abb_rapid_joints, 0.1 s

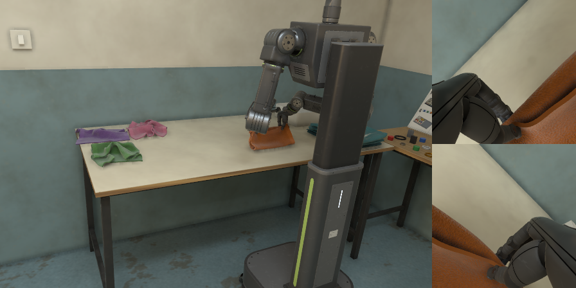R joints -7 16 -32 112 -14 -66 39, 398 -98 82, 2 0 -100, 100 1 2, 6, tips 15 24 105, 18 42 105, 7 42 107, -11 39 102, -23 40 92. L joints -5 15 -38 110 -17 -69 45, 394 71 81, 1 0 -100, -100 -1 -1, 6, tips 14 -20 105, 17 -39 104, 7 -40 106, -11 -39 103, -24 -39 92. Torso joints 871. Base. Camera -1069 1045 658, 83 -43 -36, -44 -90 6
T_ROB_R: MoveAbsJ [-7.4,15.8,-32.3,111.9,-13.7,-65.9,38.9], vmax, fine, tool0;
T_ROB_R: g_MoveTo 5.7;
T_ROB_R: Set_thumb [15.5,23.6,104.9];
T_ROB_R: Set_index [17.9,42.1,105.5];
T_ROB_R: Set_middle [7.2,41.7,107.3];
T_ROB_R: Set_ring [-10.9,39.0,102.4];
T_ROB_R: Set_little [-23.2,39.9,91.8];
T_ROB_L: MoveAbsJ [-4.5,14.8,-38.3,110.0,-17.0,-68.9,44.5], vmax, fine, tool0;
T_ROB_L: g_MoveTo 6.3;
T_ROB_L: Set_thumb [14.4,-20.5,104.5];
T_ROB_L: Set_index [17.0,-38.9,104.4];
T_ROB_L: Set_middle [6.6,-39.8,106.1];
T_ROB_L: Set_ring [-10.8,-39.1,103.0];
T_ROB_L: Set_little [-23.5,-39.5,91.8];
Set_torso [871.1];
Set_base [0.0,0.0,0.0];

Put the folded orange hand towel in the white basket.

T_ROB_R: MoveAbsJ [-9.1,17.1,-32.7,120.3,-16.4,-69.7,39.4], vmax, fine, tool0;
T_ROB_R: g_MoveTo 0.1;
T_ROB_R: Set_thumb [15.8,50.2,94.8];
T_ROB_R: Set_index [16.0,27.0,98.1];
T_ROB_R: Set_middle [3.7,31.3,101.5];
T_ROB_R: Set_ring [-10.6,37.8,101.8];
T_ROB_R: Set_little [-22.7,40.1,91.6];
T_ROB_L: MoveAbsJ [-5.4,16.3,-39.2,118.2,-19.3,-72.8,44.6], vmax, fine, tool0;
T_ROB_L: g_MoveTo 0.0;
T_ROB_L: Set_thumb [15.1,-47.8,94.8];
T_ROB_L: Set_index [16.0,-25.9,98.4];
T_ROB_L: Set_middle [4.7,-31.7,101.7];
T_ROB_L: Set_ring [-10.6,-38.3,102.5];
T_ROB_L: Set_little [-23.5,-39.4,91.8];
Set_base [-0.1,0.1,0.0];
